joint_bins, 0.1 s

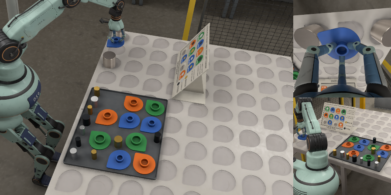R joints -52 55 64 -8 56 0, 375 510 111, 0 -1 -100, 55 83 -1, 31, tips 0 -25 146, 20 11 146, -20 11 146. Torso joints 278. Base. Camera 718 -1004 1292, -5 67 -74, 99 15 7

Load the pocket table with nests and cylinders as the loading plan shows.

126 139 116 129 130 136 29 128 128 128 128 128 128 128 128 128 128 128 128 128
